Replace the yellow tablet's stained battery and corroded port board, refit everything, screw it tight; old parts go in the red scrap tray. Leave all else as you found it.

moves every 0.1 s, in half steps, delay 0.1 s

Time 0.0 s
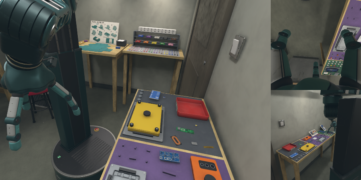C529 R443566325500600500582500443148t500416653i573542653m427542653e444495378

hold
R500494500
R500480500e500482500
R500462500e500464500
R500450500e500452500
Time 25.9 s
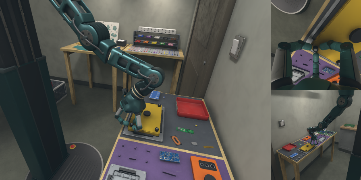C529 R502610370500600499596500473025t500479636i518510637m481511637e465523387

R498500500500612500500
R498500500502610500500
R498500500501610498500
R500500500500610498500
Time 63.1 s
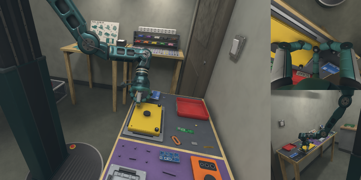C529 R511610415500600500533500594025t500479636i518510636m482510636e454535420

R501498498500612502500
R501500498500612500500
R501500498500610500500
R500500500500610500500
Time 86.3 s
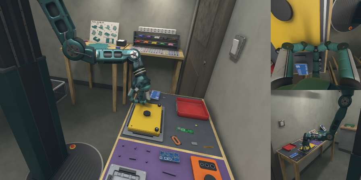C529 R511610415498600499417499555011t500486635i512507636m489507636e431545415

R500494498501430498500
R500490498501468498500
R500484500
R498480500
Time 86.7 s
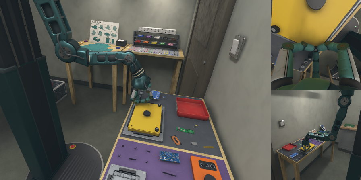C529 R511609414499600499402499518011t500486635i512507636m489506636e428546413

R500482500
hold
hold
hold
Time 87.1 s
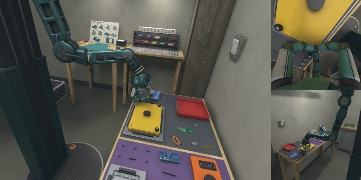C529 R511606414500600499402500518011t500486635i512507636m489506636e428546413

R500500502
hold
R502490514
R504476532
R506476563
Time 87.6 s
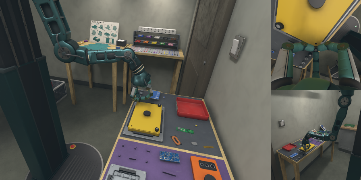C529 R511604417500600499402500518011t500486635i512507636m489506636e428546414

R507488593500502500500
R508508603
R510524595
R506536563
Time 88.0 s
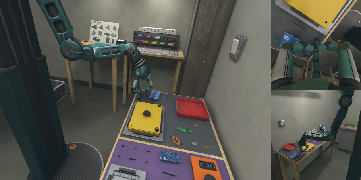C529 R513606439500600499402500519011t500486635i512507636m489506636e433544420

R503538526
R499528504t500507496i488492490m511493492
hold
hold
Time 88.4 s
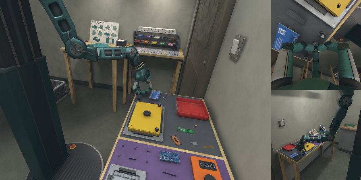C529 R513610440500600499402500519011t500486635i512507636m489506636e435543421

hold
hold
hold
hold
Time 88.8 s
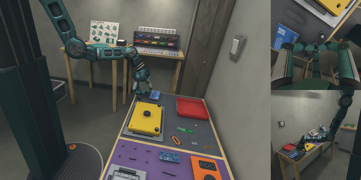C529 R513610440500600499402500519011t500486635i512507636m489506636e434543421

R502500500
hold
R502500500
Ri488492489m511492491
hold
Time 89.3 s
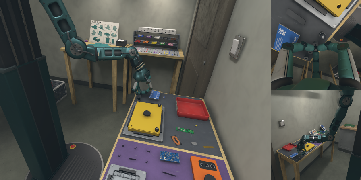C529 R513610440500600499402500519011t500486635i512507636m489506636e435543421

R500502500i488492489m511492491
R500512500502500500500i488492489m511492491
R500522500i488492489m511492491
R500524500i488492489m511492492
R500518500i488492489m511492492
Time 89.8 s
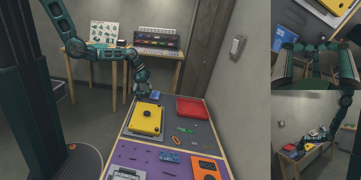C529 R514613440500600500402500519011t500486635i512507636m489507636e435543421

R500510500i488492489m511492491
Ri488492489m511492491
Ri488492489m511492491
Ri488492489m511492491
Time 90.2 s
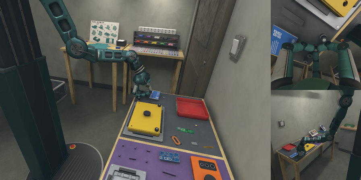C529 R514615440500600500402500519011t500486636i512507636m489506636e436543421

Rt500505498i492494494m507495495
Rt500501500i498499499m502499499
Rt500499500i501500500m499500500
Rt500498500i501501500m499501500
Ri502501500m498501500
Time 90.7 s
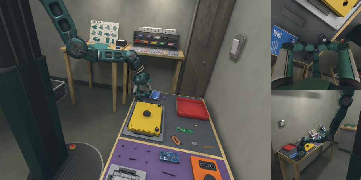C529 R514615440500600500402500519014t500484636i514508636m487507636e436543421

Rt500497500i502501500m498501500
Rt500495500i505503500m494503500
Ri504502500
hold
hold
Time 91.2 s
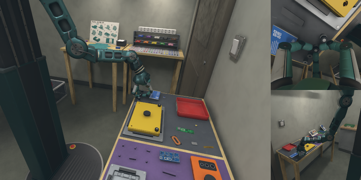C529 R514615440500600500402500519024t500479636i518510636m482510636e436543421

hold
R500498500
R500492500
R500482500
R499466494500502500500
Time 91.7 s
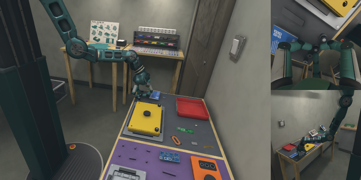C529 R514614440500600500402500519026t500479636i518511636m481511636e435543421

R498448478500510500500
R497442455500518500500
R495460431500526500500
R492486413500532502500
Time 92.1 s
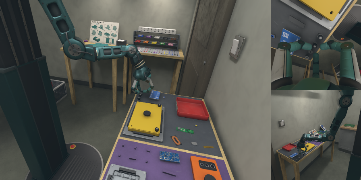C529 R513604434501600500404501528026t500479636i518511636m481511636e432544418

R493498407499536502500
R494500413498534500500
R495500433498526500500
R497500455500518500500
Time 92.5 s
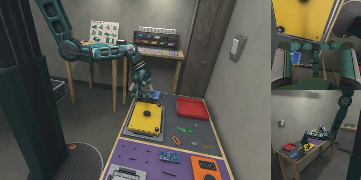C529 R512603416500600500413500550026t500479636i518511636m481511636e431545415

R499500480
R500500494
R500500500
hold
B502500500
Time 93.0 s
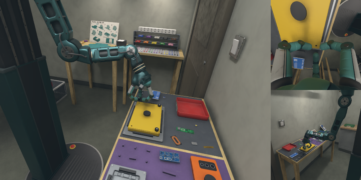C529 R511603412500600500416500555026t500479636i518511636m481511636e431545414

B512500502
B528500505
B543500508
B550500509
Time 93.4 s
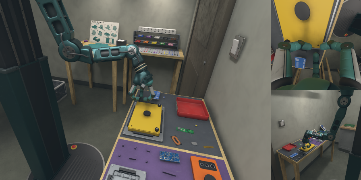C529 R517602411501600500416501554026t500479636i518511636m481511636e440545412

B548500508
B539500507
B523500505
hold
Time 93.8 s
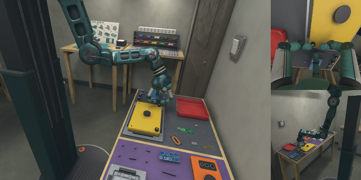C529 R539604409499600500414499552026t500479636i518511636m481511636e457545409

hold
hold
hold
hold
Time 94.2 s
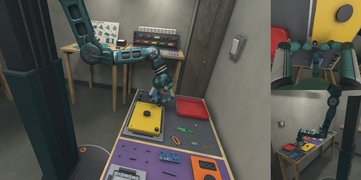C529 R536603410500600500414500552026t500479636i518511636m481511636e456545410

hold
hold
hold
hold
